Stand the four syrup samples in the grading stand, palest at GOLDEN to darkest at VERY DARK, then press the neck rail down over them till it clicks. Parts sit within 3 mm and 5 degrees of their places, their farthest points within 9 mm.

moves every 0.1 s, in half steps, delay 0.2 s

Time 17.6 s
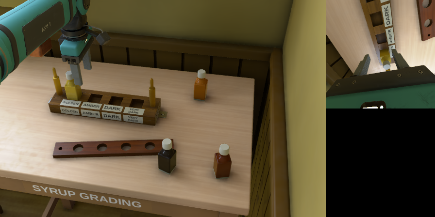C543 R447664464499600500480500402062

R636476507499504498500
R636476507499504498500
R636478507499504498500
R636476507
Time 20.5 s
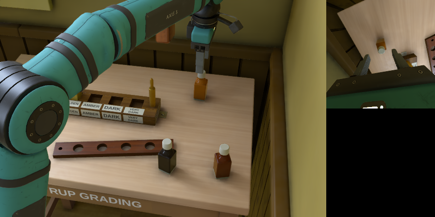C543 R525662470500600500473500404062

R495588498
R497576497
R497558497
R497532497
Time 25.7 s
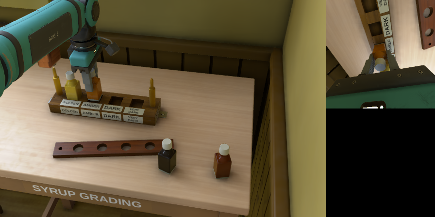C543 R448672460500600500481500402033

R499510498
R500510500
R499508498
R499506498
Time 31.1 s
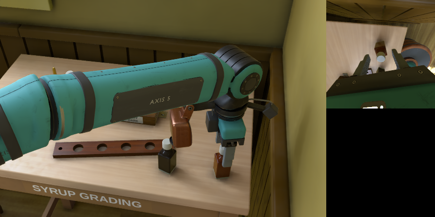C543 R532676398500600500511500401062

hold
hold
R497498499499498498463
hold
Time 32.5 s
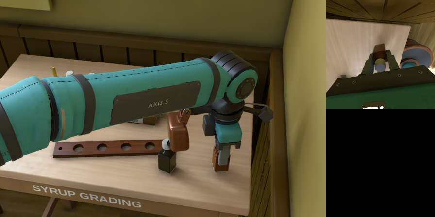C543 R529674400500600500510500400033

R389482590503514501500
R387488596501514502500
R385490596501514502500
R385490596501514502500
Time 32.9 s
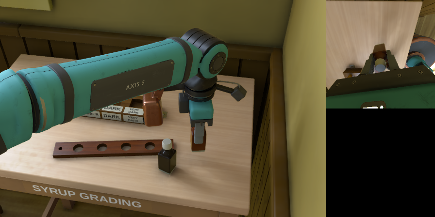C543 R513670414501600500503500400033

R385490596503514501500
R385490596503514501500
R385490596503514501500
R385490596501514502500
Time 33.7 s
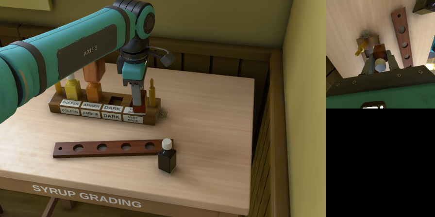C543 R477668445500600499487499401033

R441508547
R466514528
R484514513500502500500
hold
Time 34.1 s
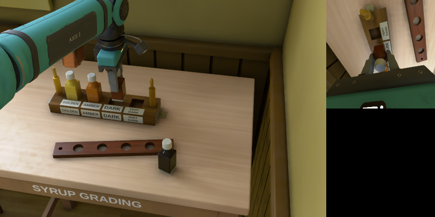C543 R465668456500600500482500402033

hold
R499498498
hold
hold
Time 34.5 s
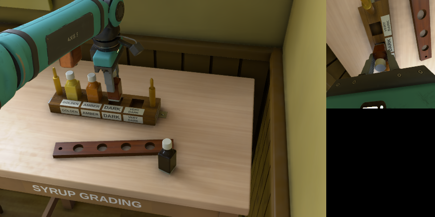C543 R463670458500600500481500402033

hold
hold
R501496497
hold
hold
R501498497
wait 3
R499498498
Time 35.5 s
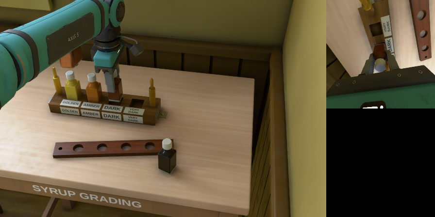C543 R463670457500600500481500402033

R497502499
R497506499
R497510499
R499510498
R499510498
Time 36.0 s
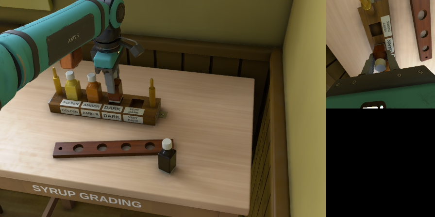C543 R463671457500600500481500402033

R499510498
R499512498
R499512498
R499512498
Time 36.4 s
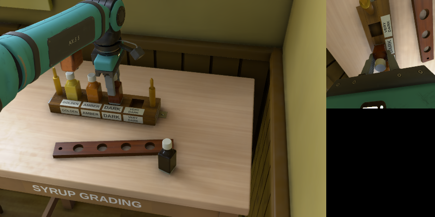C543 R463673457500600500481500402033

R499508498
R499504498
R499502498500500500529
hold
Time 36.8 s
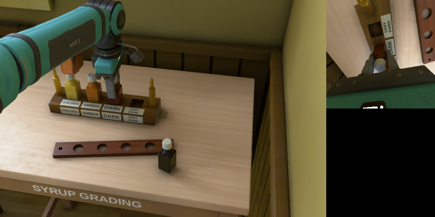C543 R463675457500600500481500402033

hold
hold
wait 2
R499470498
R500440496
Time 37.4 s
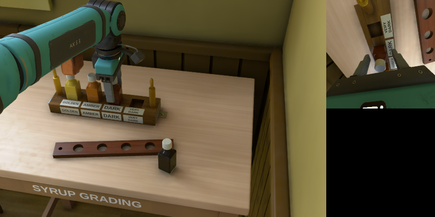C543 R463676457500600500481500402062

R506410487500502500500
R514400475500504500500
R526408458500506500500
R537426441500510500500
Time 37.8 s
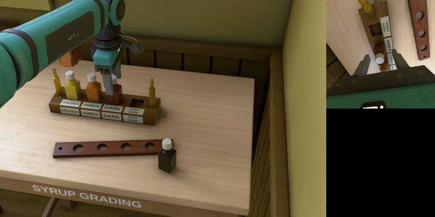C543 R464664456500600500480500402062

R550450418500514500500
R561470403500516500500
R569486390500518500500
R573500384500518500500
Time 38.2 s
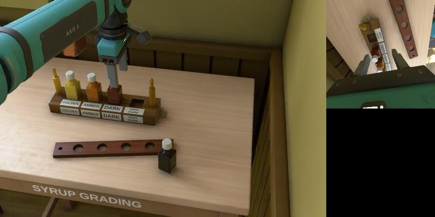C543 R472655445500600500474500403062

R576506380499520498500
R576512380499520498500
R576512380499520498500
R574514381499520498500
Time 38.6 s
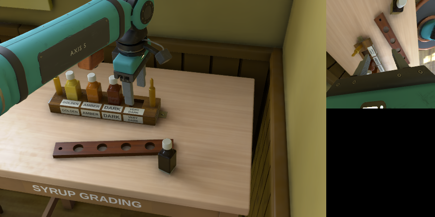C543 R482655428499600500465500406062

R570512389499518498500
R562514401499516498500
R546522426499512498500
R529528452
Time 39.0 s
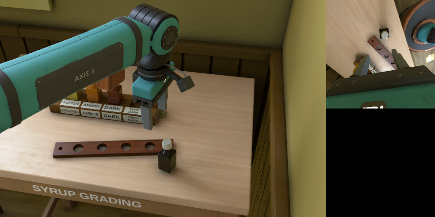C543 R495657408500600501454501411062

R514524475497504499500
hold
hold
hold
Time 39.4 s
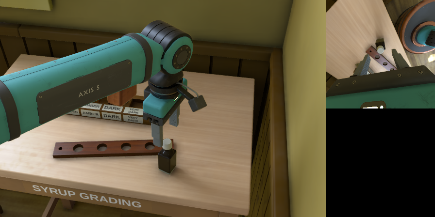C543 R499662402500600500451500413062

R499498498
hold
R499512498
R500540500500502500500
R502568499500504500500
R503586501
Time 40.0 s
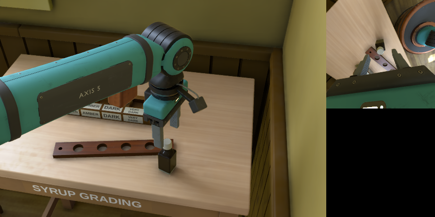C543 R499663402500600500451500413062

R500584500
R499568498
R497544499
R499522498
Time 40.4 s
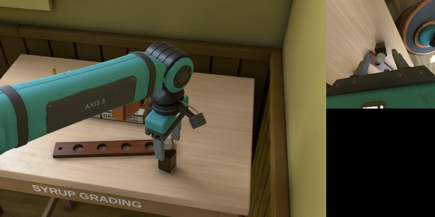C543 R500674402500600500450500414062

hold
hold
R497498499502500499463
hold
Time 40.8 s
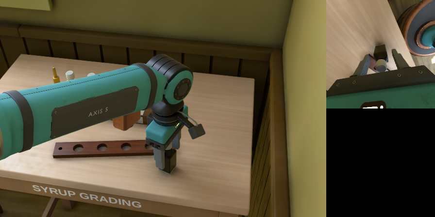C543 R500680402500600500450500414062

hold
hold
hold
hold
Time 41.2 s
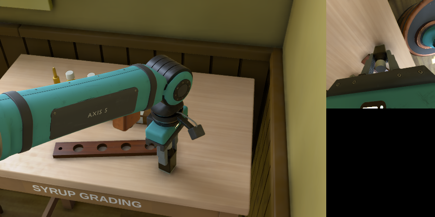C543 R500680402500600500450500414033

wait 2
R496472506
R491446516500498500500
R481422544500492500500
R470412572500486500500
R461412597500482500500
R456414607500480500500
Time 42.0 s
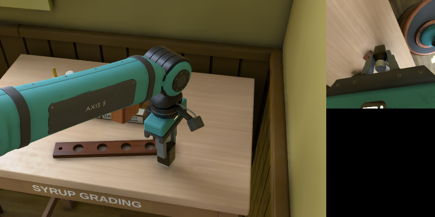C543 R498672406500600500452500413033

R453416611501478502500
R454416613501478502500
R454416613501478502500
R454420614500478500500
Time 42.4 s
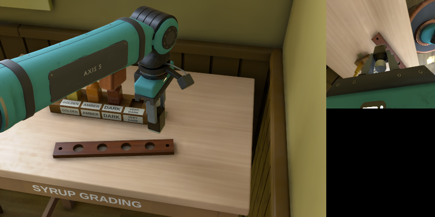C543 R491659424500600500462500408033

R453434611502478499500
R455454605502480499500
R462490590503484501500
R470524572501486502500
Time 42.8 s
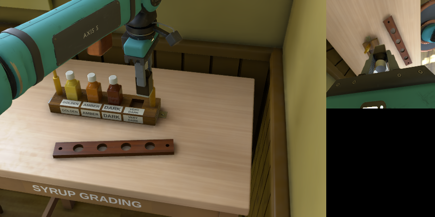C543 R485648440500600500472500404033

R481566546
R488592524500494500500
R495604508
R496596501
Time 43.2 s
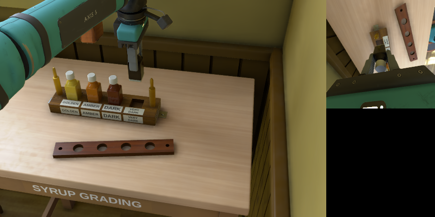C543 R480652454500600500480500402033

R497574499
R499550496
R499526498
hold
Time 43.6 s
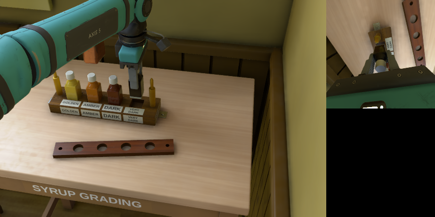C543 R479667455500600500481500402033

hold
hold
hold
R497498499
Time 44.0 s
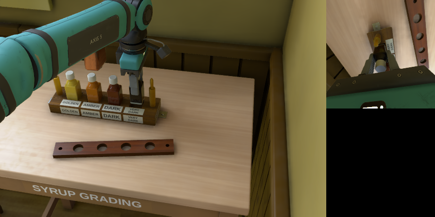C543 R479670454500600500481500402033

R497502499
R497506499
R497508499
R499510498
R499510498
R499510498
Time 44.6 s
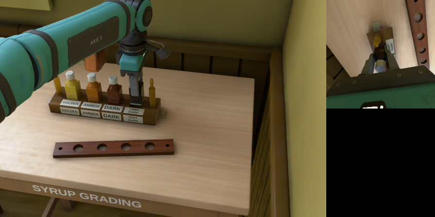C543 R479671455500600500481500402033

R499510498
R499512498
R499496498
R499490498
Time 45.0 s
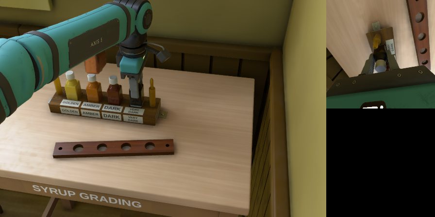C543 R479673454500600500481500402033

hold
hold
hold
hold
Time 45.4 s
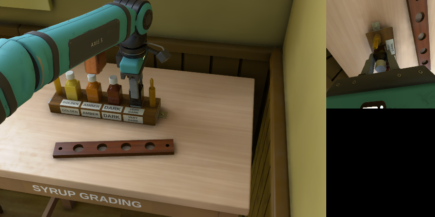C543 R479673454500600500481500402033

hold
R499498498
R499502498
R499506498
R499508498
R499508498
R499508498
R499506498
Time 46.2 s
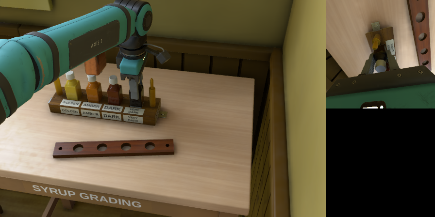C543 R479674454500600500481500402033

R499504498500500500529
hold
hold
hold
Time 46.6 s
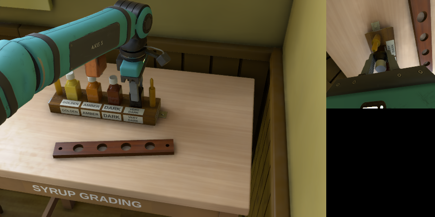C543 R479676454500600500481500402050

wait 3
R499470498
R499440496
R495412487502498499500
R490404474502496499500
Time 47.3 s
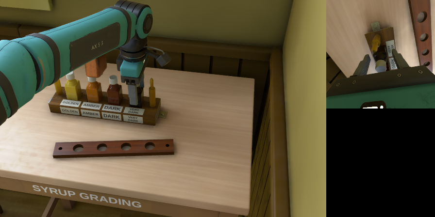C543 R479674454500600500481500402062

R481418452500492500500
R473442431500488500510
R464474407500484500500
R457498390500482500500
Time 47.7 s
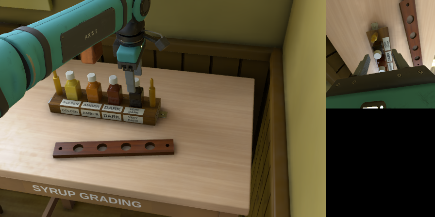C543 R478660450500600500484500401062

R452522377500480500500
R454538376499478498500
R459556389499480498500
R465566411498484501500
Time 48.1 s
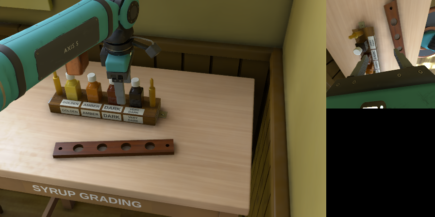C543 R472659435500600501493501400072

R477568442
R488560468
R494540485500498500500
hold
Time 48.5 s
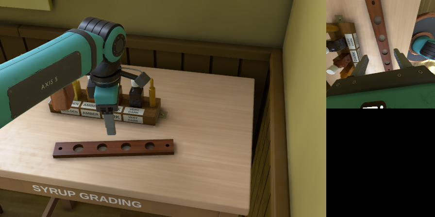C543 R466671419500600500503500400072

R499504496
hold
hold
R500522500
